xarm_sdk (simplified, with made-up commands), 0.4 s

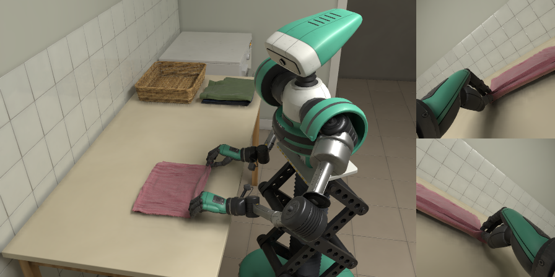R 311 -243 33, 66 -28 -70, 59 -38 71, 0, tips 14 45 122, 21 59 127, 2 58 128, -13 47 122, -28 49 110. L 446 13 34, 61 -38 -70, -64 28 -72, 0, tips 20 -38 124, 22 -54 127, 5 -51 127, -13 -47 122, -28 -49 109. Base. Camera 676 1178 1046, -21 -83 -52, -96 27 -4
right.set_servo_cartesian([310.5, -242.8, 32.9, 134.5, -5.1, 62.2])
right.set_gripper_position(0)
right.move_thumb(14.3, 44.7, 122.0)
right.move_index(21.4, 58.7, 127.2)
right.move_middle(1.8, 58.2, 127.8)
right.move_ring(-12.7, 46.7, 122.0)
right.move_little(-28.0, 48.7, 109.6)
left.set_servo_cartesian([446.3, 13.1, 34.1, -134.2, -4.1, -117.8])
left.set_gripper_position(0)
left.move_thumb(19.9, -37.6, 123.8)
left.move_index(22.2, -54.1, 126.8)
left.move_middle(5.0, -50.8, 126.9)
left.move_ring(-12.7, -46.8, 121.8)
left.move_little(-28.0, -49.0, 109.5)
base.move(0.0, 0.0, 0.0)

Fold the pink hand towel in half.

right.set_servo_cartesian([305.3, -239.8, 30.4, 134.0, -5.0, 62.3])
right.move_thumb(21.0, 78.1, 102.0)
right.move_index(19.2, 30.7, 113.7)
right.move_middle(4.8, 40.6, 118.4)
right.move_ring(-12.7, 47.6, 122.0)
right.move_little(-28.0, 48.6, 109.6)
left.set_servo_cartesian([442.1, 17.0, 32.3, -133.5, -3.9, -117.7])
left.move_thumb(20.6, -75.9, 101.8)
left.move_index(17.9, -24.4, 112.1)
left.move_middle(5.0, -36.1, 118.4)
left.move_ring(-12.6, -47.1, 122.0)
left.move_little(-27.9, -49.7, 109.4)
base.move(0.1, 0.0, 0.0)
